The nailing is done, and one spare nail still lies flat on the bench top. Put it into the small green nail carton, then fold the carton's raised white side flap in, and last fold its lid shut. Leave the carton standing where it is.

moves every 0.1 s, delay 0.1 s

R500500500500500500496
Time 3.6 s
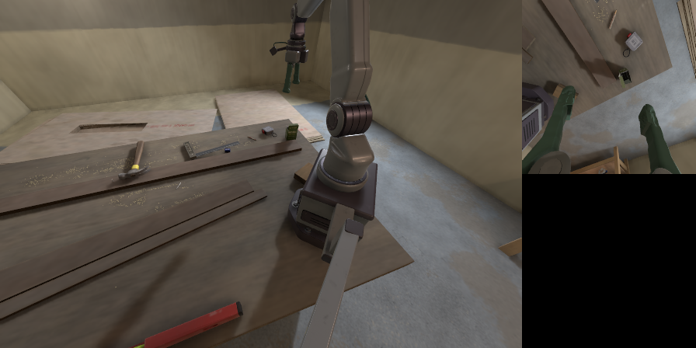C546 R527569437500600500546500589100

R494502497
R485506492500502500491
R474510486500503500500
R464514480500504501491
R459516477500504501500
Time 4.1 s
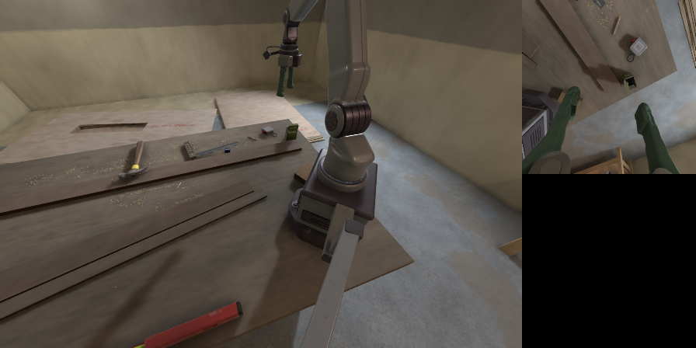C546 R518572433500600500548500587085

R456517476500504501491
R454518475500505501500
R454518474500505501491
R455517475500505501500
R455517475500505502491
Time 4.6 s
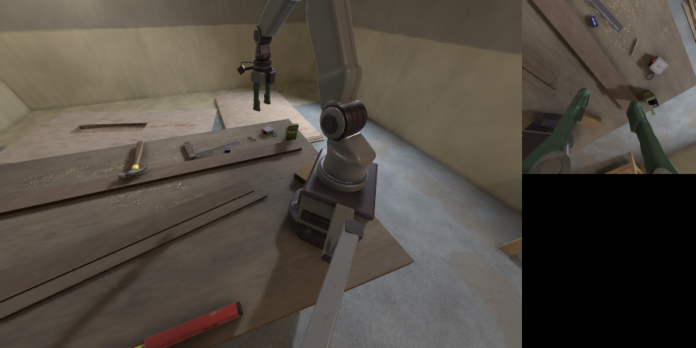C546 R494582419500600500556500583061

R455517475500505502500
R454517475499504501491
R455517476499504501500
R454518475500505501491
R455518475500505501500
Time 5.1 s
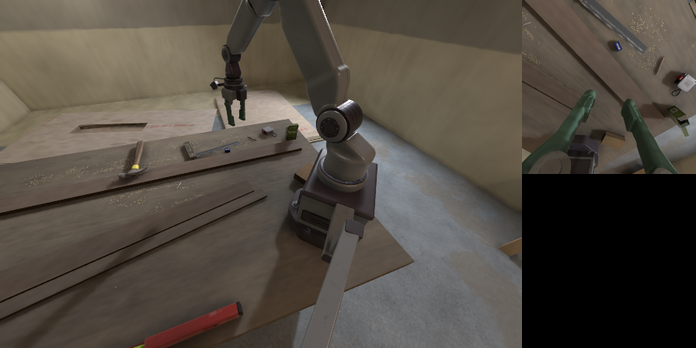C546 R469591405498600500563501577040

R455518475500504502493
R456518476500504502500
R457518477500505501494
R457520477500505501500
R458521477500504502496
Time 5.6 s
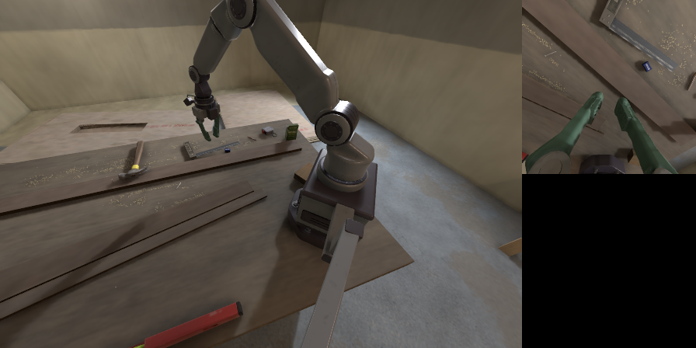C546 R445601392498600501570501571021

R459522477500504502500
R461523479500505501500
R463525480500505501500
R463526480499504501497
R464526481500504501500
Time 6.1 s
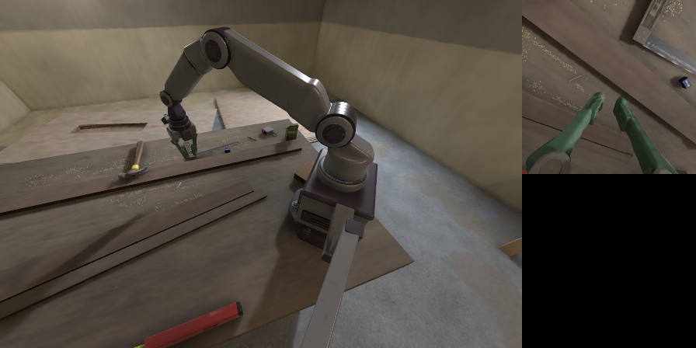C546 R424614380497600501576502565014

R466525482500504502500
R471522485500503502500
R478516489500502501500
R487509493500502501500
R495504498
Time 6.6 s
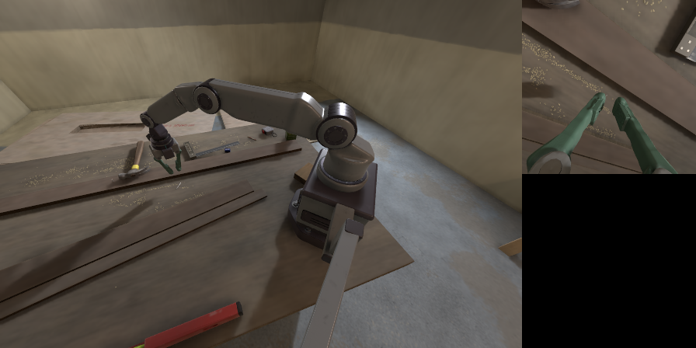C546 R409625372496600502579502561014

hold
hold
R500500499
R502507494500499499500
R505514487499499498500
R507518483499500497500
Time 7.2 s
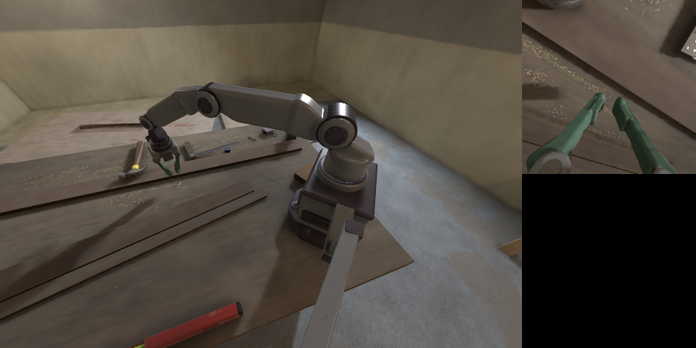C546 R408627370495600502580503560014

R507519483499500497500
R506519487
R504517491499499499500
R503513495
R501509499500500499500
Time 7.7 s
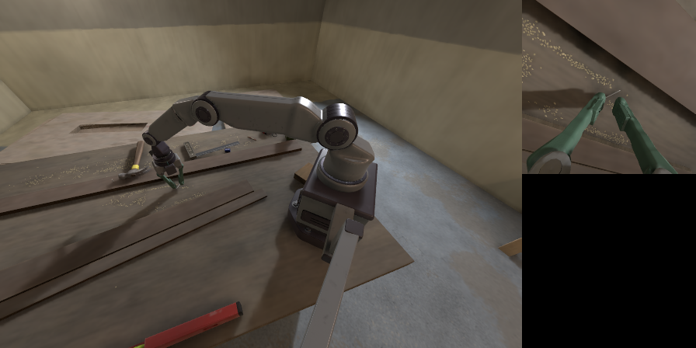C546 R412637362499600500579500561014

R500504500
hold
hold
hold
R501503499
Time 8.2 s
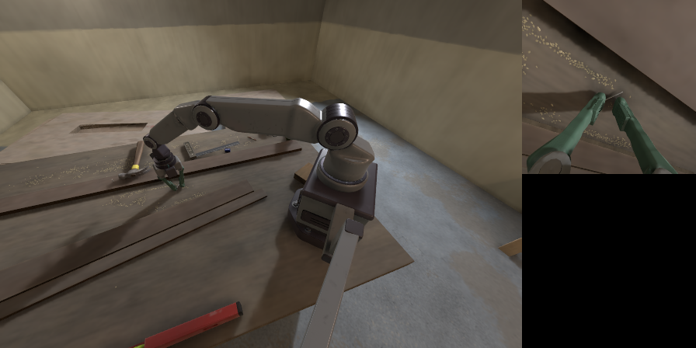C546 R412639362500600500579500561014

R502503498
R502503497
R502503497
hold
hold
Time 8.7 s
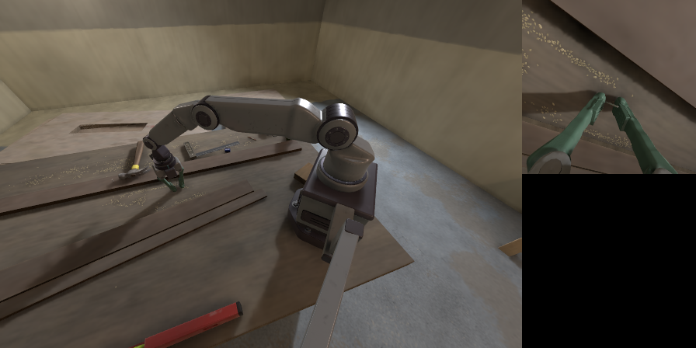C546 R412639361500600500579500561014

hold
R502502500500500500486
hold
hold
hold
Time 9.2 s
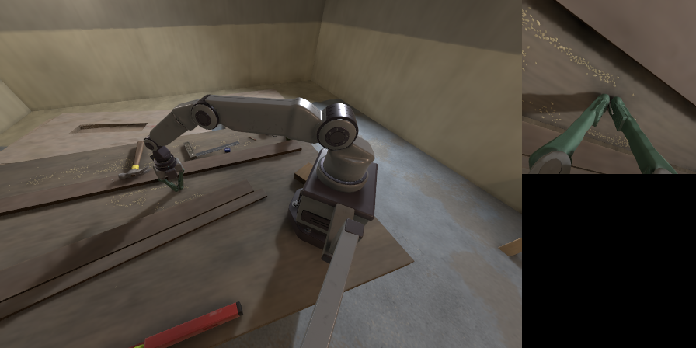C546 R412640361500600500579500561001

R500498500
R500490500
R499480500
R500477500
R500479500
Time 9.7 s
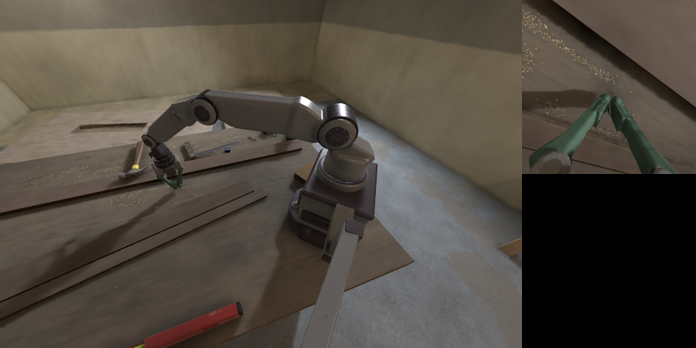C546 R412635361500600500579500561000

R500487500
hold
hold
hold
R508496507500501500500
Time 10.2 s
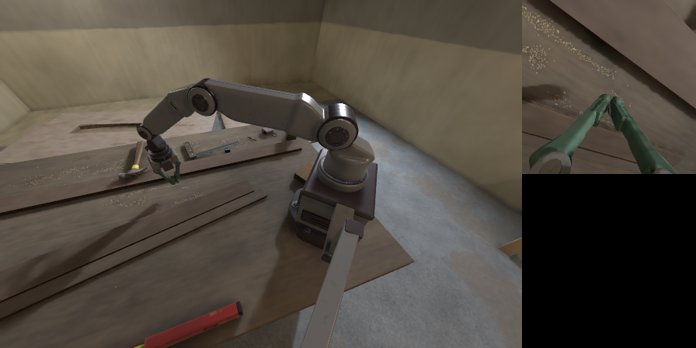C546 R412629361500600500579500561000

R517491514500502500500
R526486520500503500500
R533482525500504500500
R538480530500504500500
R539480530499504500500
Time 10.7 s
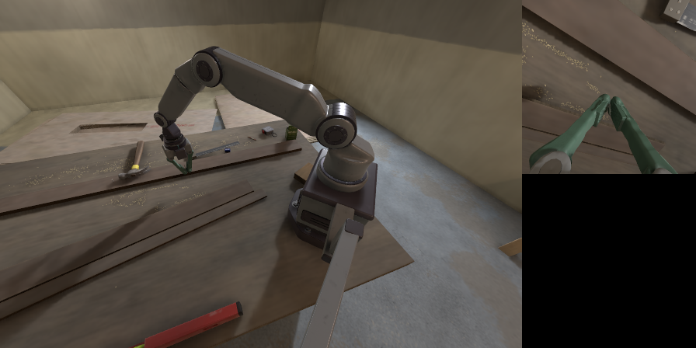C546 R425623371499600500582501557000

R540480530499505500500
R540480531500505500500
R540483531500505500500
R539487531500505500500
R539490530500504500500
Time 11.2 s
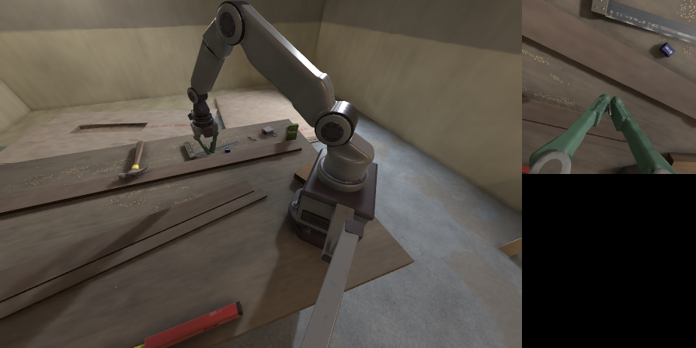C546 R446612388497600499587503549000

R539493530500504500500
R539497530500504500500
R539499530500505500500
R538500530500505500500
R538500530500504500500
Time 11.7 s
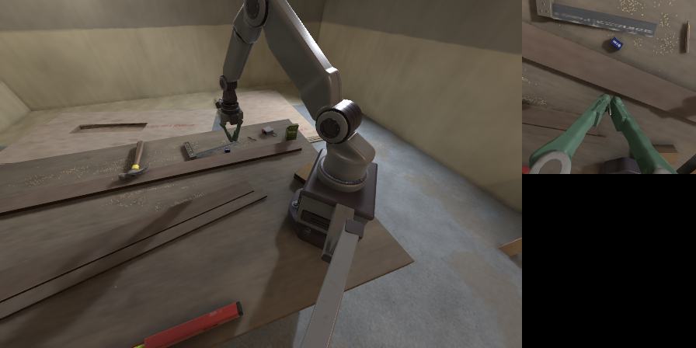C546 R468610404496600499591505541000

R538500530500504500500
R538501530500505500500
R538501529500505500500
R539501529500504500500
R539501530500504500500
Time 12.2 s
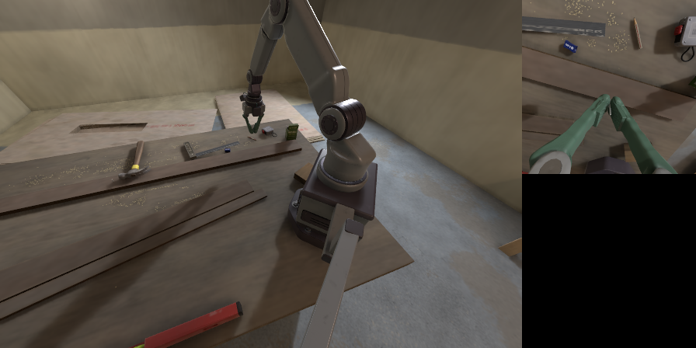C546 R489610421494600498594506533000

R538500530500505500500
R538500530501505500500
R538501530501504500500
R538501530500504500500
R538500529500504500500
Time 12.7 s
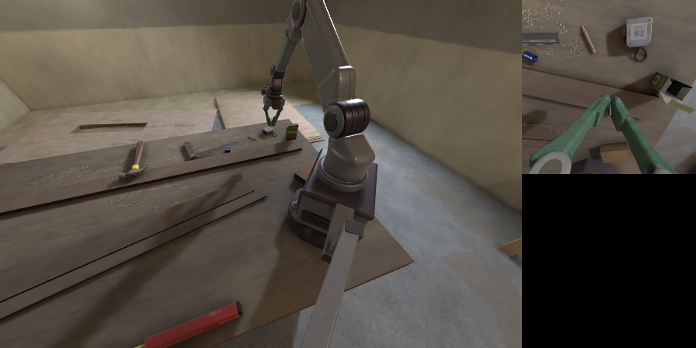C546 R510610437493600499596507526000

R539500529500505500500
R538500529500505500500
R536500528500504501500
R533501526500504500500
R526501521500503500500
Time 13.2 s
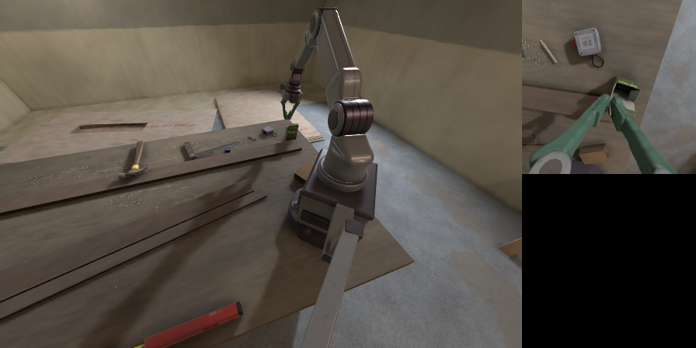C546 R530610453491600498598509517000

R520500515501502500500
R511500508
hold
hold
hold
hold
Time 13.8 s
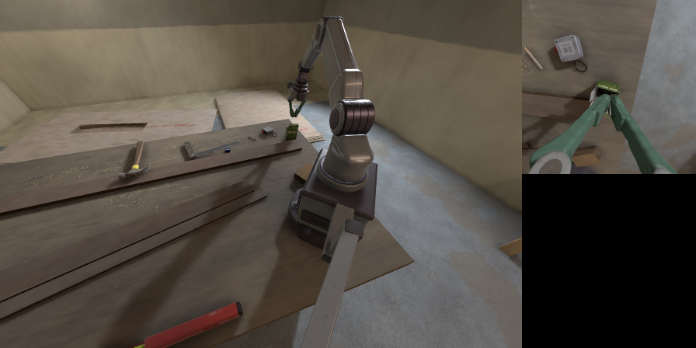C546 R537611458492600499599508515000

R499507496
R498515493500501500500
R497519491
R498518492
R498516493
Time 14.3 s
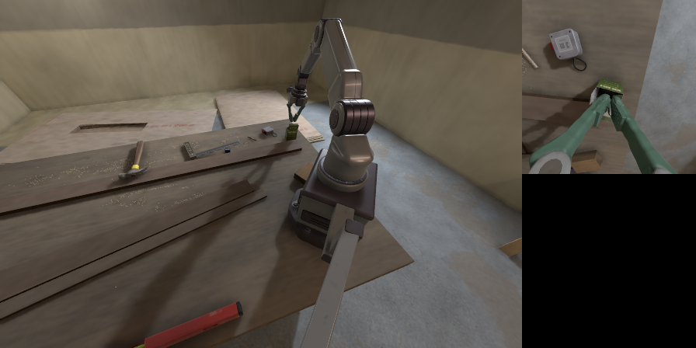C546 R536617455492600499599508514000

R499513495
R499511497
R499510498
R499507498
R500502499500500500510
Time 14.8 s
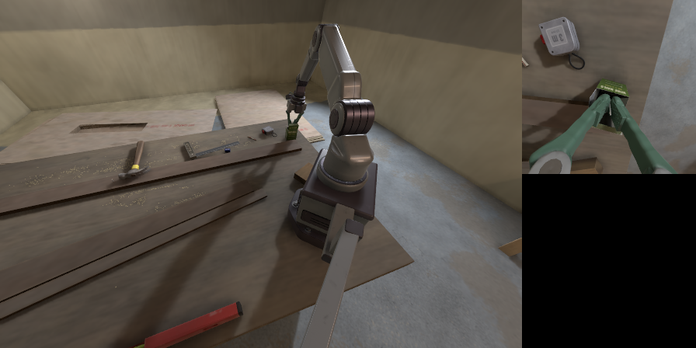C546 R536624453492600499599508514000

R500500500500500500503
hold
hold
R500498501
R500494501500500501500
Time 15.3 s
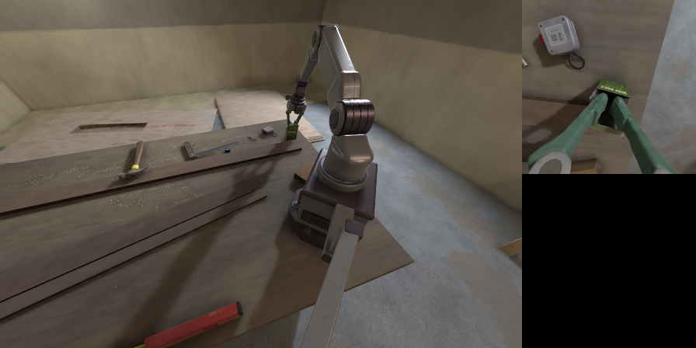C546 R536624453492600499599508514008

R500489502
R500487501499500501500
R499489501499500501500
R500494501500500501500
R500498501500500501540
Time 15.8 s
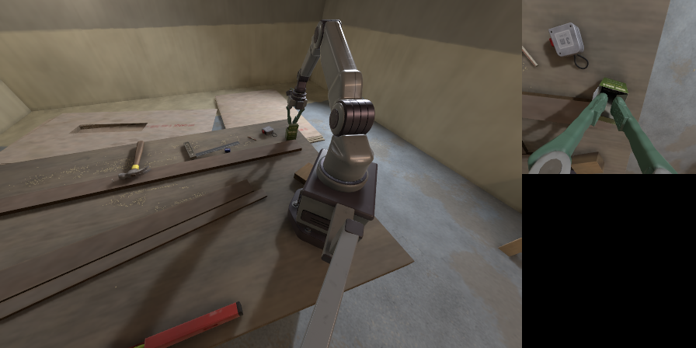C546 R535618454490599498599510514008

R500500500500500500540
R500500500500500500540
R500500500500500500540
R500500500500500500525
hold
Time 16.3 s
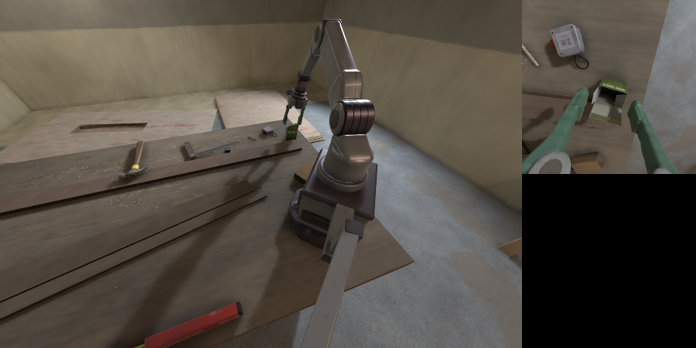C546 R536618454489599499598511514069

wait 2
R500506500
R500513500
R500515500
R500513500500500500494
R501508500500500501500
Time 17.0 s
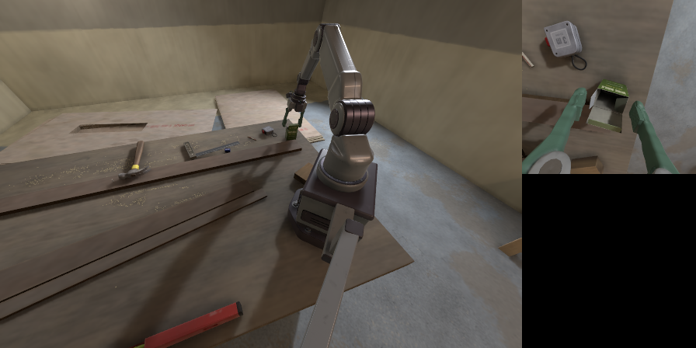C546 R536622454489599498598511514070

R503503500500500502484
R504500501500500502500
R504500501500500502492
R504500501
R503501500500500501492
